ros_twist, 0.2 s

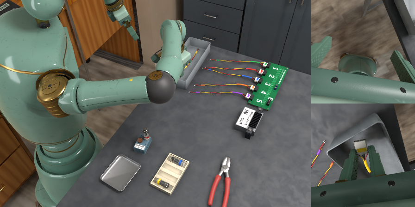R 540 -109 49, 10 6 -99, -43 90 1, 20. L 417 78 169, 34 0 -94, 0 -100 0, 110. Camera 207 -978 927, 17 64 -75, 94 -33 -7

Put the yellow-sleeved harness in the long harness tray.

right_twist: {linear: {x: 0.003, y: -0.001, z: -0.088}, angular: {x: 0.00, y: 0.00, z: 0.00}}
right_gripper: {position: 0.000}
left_twist: {linear: {x: 0.000, y: 0.000, z: 0.000}, angular: {x: 0.00, y: 0.00, z: 0.00}}
left_gripper: {position: 0.110}
